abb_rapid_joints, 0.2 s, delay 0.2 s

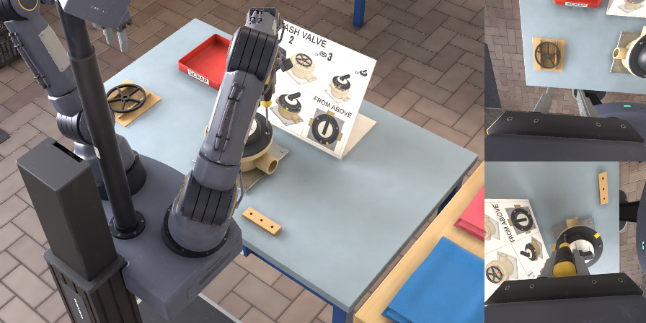R joints -30 34 -4 91 -17 66 133, 457 -42 258, -1 0 -100, -99 14 1, 29. L joints 0 -4 -17 108 -22 71 -12, 326 376 308, 0 0 -100, -1 -100 0, 46. Torso joints 566. Base. Camera -645 -980 1540, 50 47 -73, 65 -76 -5
T_ROB_R: MoveAbsJ [-30.0,34.5,-3.6,90.6,-17.4,65.7,133.5], vmax, fine, tool0;
T_ROB_R: g_MoveTo 28.9;
T_ROB_L: MoveAbsJ [0.5,-4.3,-17.1,108.2,-21.6,70.8,-11.7], vmax, fine, tool0;
T_ROB_L: g_MoveTo 46.4;
Set_torso [566.3];
Set_base [0.0,0.0,0.0];

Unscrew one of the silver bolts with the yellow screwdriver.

T_ROB_R: MoveAbsJ [-25.5,34.5,2.7,91.6,-21.4,65.4,105.8], vmax, fine, tool0;
T_ROB_R: g_MoveTo 0.0;
T_ROB_L: MoveAbsJ [0.5,-4.2,-17.1,108.1,-21.5,70.8,-11.7], vmax, fine, tool0;
Set_base [0.0,0.1,0.0];
